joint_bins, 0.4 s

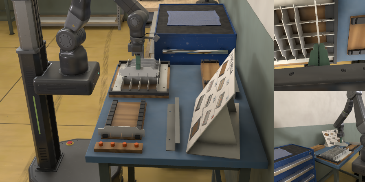R joints 14 26 106 -1 48 -13, 412 -156 134, 0 -1 -100, 0 -100 1, 1. Torso joints 464. Base. Camera 584 -1817 853, -10 89 -45, 100 9 -3

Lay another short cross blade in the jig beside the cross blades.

118 134 135 128 115 138 0 128 128 128 128
